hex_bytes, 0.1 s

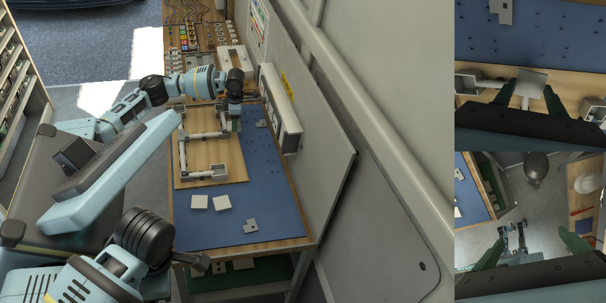R -123 670 267, 0 100 0, 14 0 -99, 110. L 34 912 1039, 0 100 0, 1 0 -100, 57. Base. Camera 1009, 0 72 69, 100 -1 0

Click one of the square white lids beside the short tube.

8008008008008008000007A96D68027F97F37C5934800800800
